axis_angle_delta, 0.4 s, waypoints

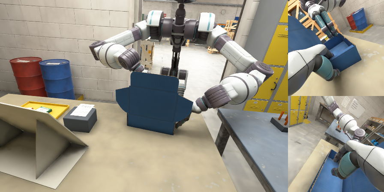R 663 -28 125, -1 14 -99, -5 99 14, 25, tips 22 35 153, 30 81 155, 6 81 154. L 727 98 31, 2 -18 -98, -4 98 -18, 3, tips 22 -47 152, 31 -70 153, 6 -71 153. Base. Camera 1394 99 498, -87 -23 -44, -28 96 6

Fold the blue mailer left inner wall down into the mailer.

right position: -1.5 8.5 -1.4; rotation: 1.00 0.03 0.02 3.8; gripper: 2.4; thumb: 0.0 0.0 0.0; index: 0.0 0.0 0.0; middle: 0.0 -0.1 0.0
left position: 0.0 0.1 -0.4; rotation: 0.26 -0.90 -0.35 0.1; gripper: 0.0; thumb: 0.3 -2.6 -1.0; index: -0.1 1.4 -0.6; middle: 0.0 0.8 -0.4
base: 0.0 0.0 0.0
